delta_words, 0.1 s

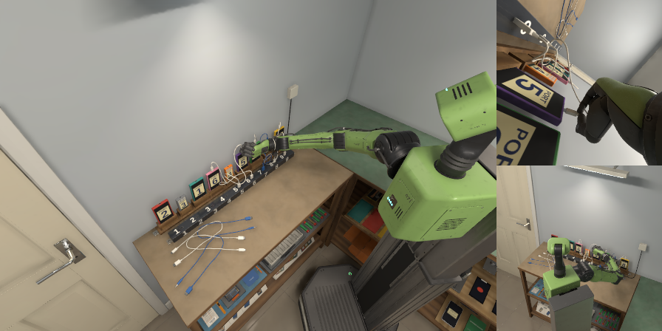R -62 842 948, -94 -6 34, -34 -9 -94, 0, tips 13 39 107, 19 52 109, 7 45 63, -10 44 56. Base. Camera 1041, -2 72 70, 100 3 0

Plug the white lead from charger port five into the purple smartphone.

R left 1 down 1 away 2 tipright 1t508521485i505479482m500500500r500500500
